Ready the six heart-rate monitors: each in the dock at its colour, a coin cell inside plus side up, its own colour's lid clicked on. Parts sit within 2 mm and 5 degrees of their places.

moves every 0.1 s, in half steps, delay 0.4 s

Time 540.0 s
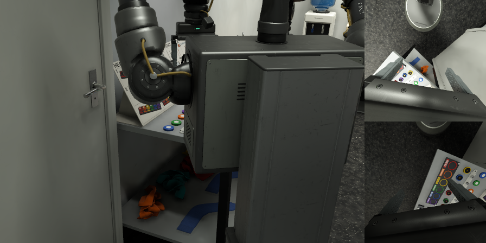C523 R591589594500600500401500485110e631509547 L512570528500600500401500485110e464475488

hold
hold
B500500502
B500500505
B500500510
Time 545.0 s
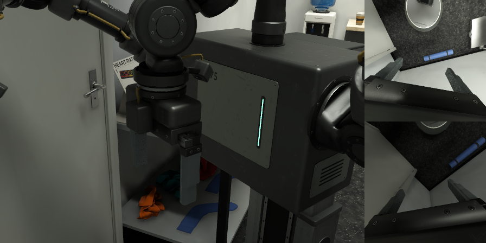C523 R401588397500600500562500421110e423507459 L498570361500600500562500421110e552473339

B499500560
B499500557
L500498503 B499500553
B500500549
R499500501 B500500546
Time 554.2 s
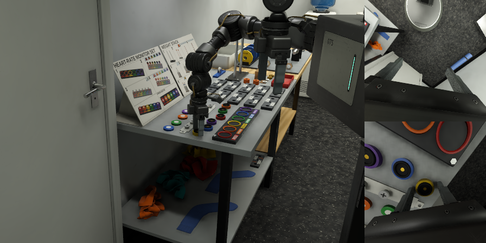C523 R520661605500600500528500404060e553557642 L557570476500600500511500401110e595472428

R500500500500500500490
R500488500500500500490
R500468500
R508446503
R521430508
R543438520
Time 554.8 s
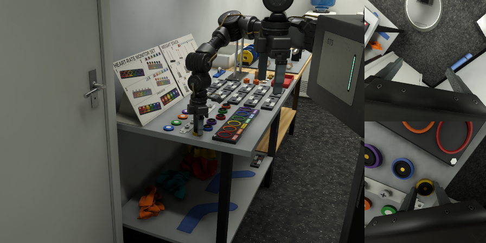C523 R520661605500600500528500404044e553557642 L557570476500600500511500401110e595472428

R571458532e559476549
R592480543
R600494546
R602498547
R600500546
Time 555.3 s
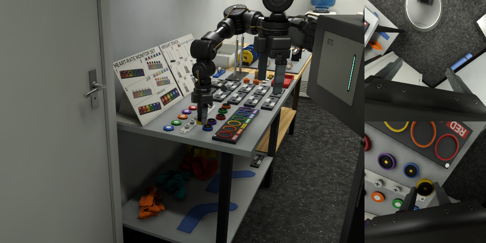C523 R525648607500600500528500404044e559551647 L557570476500600500511500401110e595472428

R592502543
R581508537
R560516526
R538526517
R517526509
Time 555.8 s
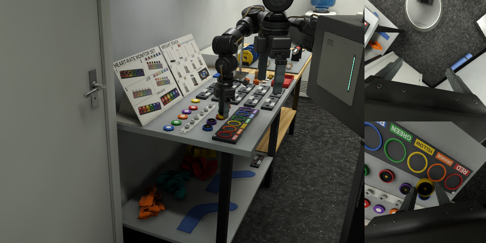C523 R549646619500600500528500404044e580552662 L557570476500600500511500401110e595473427

R504518502
hold
R501502499
hold
R500500500
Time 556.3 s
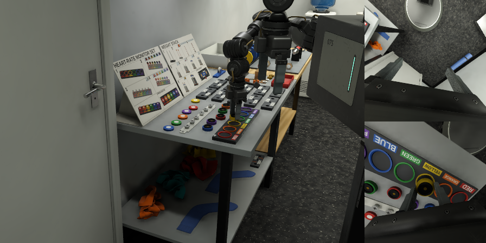C523 R560651624500600500528500404044e593556667 L557570476500600500511500401110e595473427

hold
hold
hold
R500510500
R500520500
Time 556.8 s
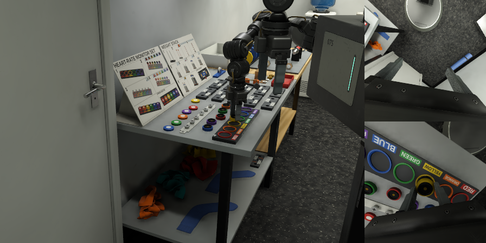C523 R560652624500600500528500404044e593557667 L557570476500600500511500401110e595473427

R500522500
R500518500
R500512500
R500510500
R500506500
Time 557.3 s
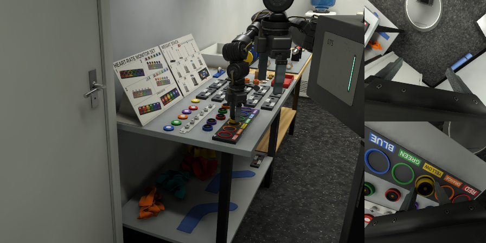C523 R560654624500600500528500404044e592557667 L558570476500600500511500401110e595473428

R500506500500500500511
hold
hold
hold
R500496500
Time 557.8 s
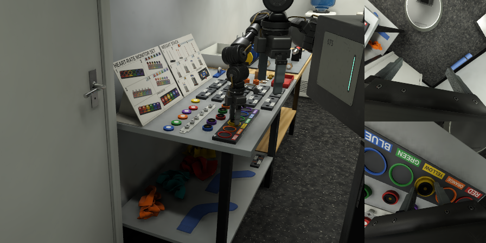C523 R560657624500600500528500404044e591558666 L557570476500600500511500401110e595473428

R500478500
R494458503500500500504
R473446512
R447450522
R421468533500500500500
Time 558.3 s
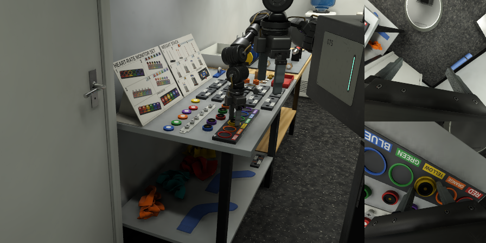C523 R560657624500600500528500404055e591558666 L557570476500600500511500401110e595473427

R408488539
R412510538
R431524532
R460534518
R481534509
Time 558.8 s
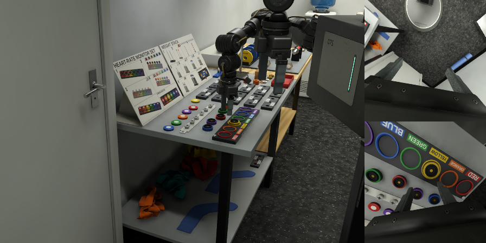C523 R549647628500600500528500404059e591555666 L558570476500600500511500401110e595473428

R494526503
R499514501
R500506500
hold
hold
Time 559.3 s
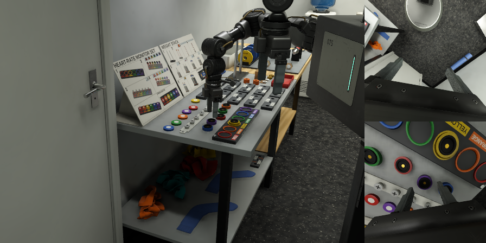C523 R536653634501600500528500404059e582556663 L557570476500600500511500401110e595473428

hold
R503512500
R503524500
R501530501
R500528500
R500522500
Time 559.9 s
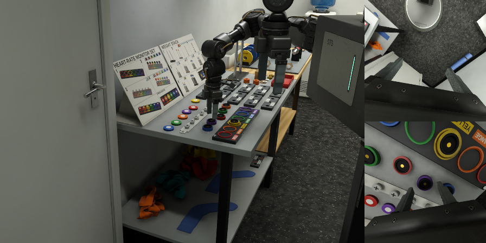C523 R536654634500600500528500404059e581556662 L557570476500600500511500401110e595473427

R500512500
R500504500
hold
hold
R500500500500500500460
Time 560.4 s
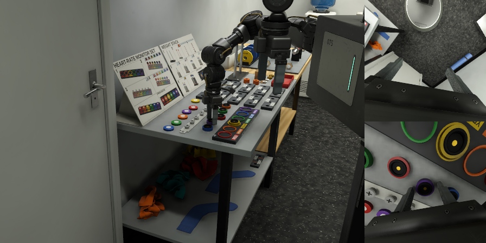C523 R536661634500600500528500404059e580558662 L557570476500600500511500401110e595473427

R500500500500500500460
R500500500500500500460
R500498500500500500460
R500498500500500500490
R500498500500500500490
R501490499500500500490e501490501
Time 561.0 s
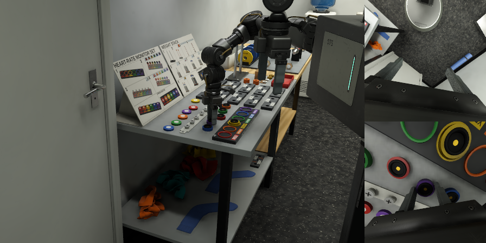C523 R536661634500600500528500404045e580559662 L557570476500600500511500401110e595473427

R500470500
R506448503
R517432512
R540436528
R563458548
R581482561
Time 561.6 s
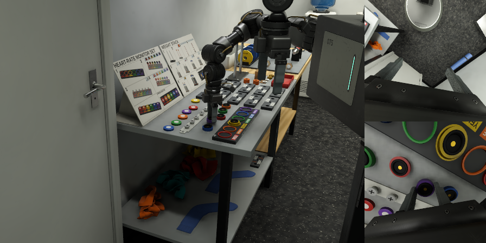C523 R536657634500600500528500404044e580557662 L557570476500600500511500401110e595472428

R587494567
R588500565
R587500564
R587500564
R587500564e602492504
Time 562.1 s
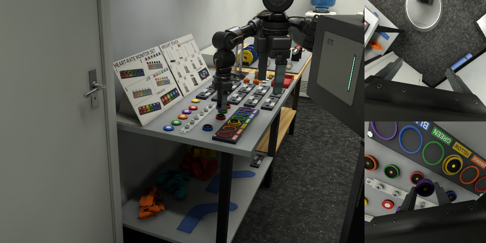C523 R549647644500600500528500404044e597556668 L557570476500600500511500401110e595472427

R581504561e586474499
R572510553e568464497
R550518539e540472496
R529526522
R512526510
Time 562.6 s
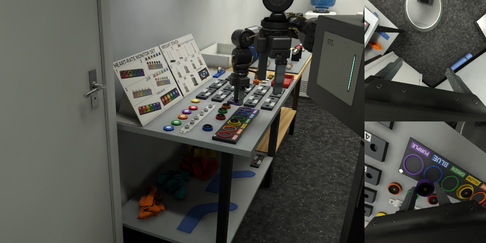C523 R571647660500600500528500404044e624560671 L557570476500600500511500401110e595473427

R503518503
R500508500
hold
R501500499
hold
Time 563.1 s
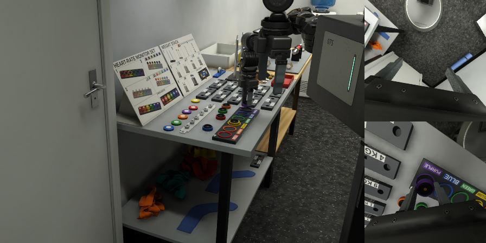C523 R580652667500600500528500404044e633554671 L557570476500600500511500401110e595472427

R500500500
hold
hold
R503506500
R506512500
R506516500
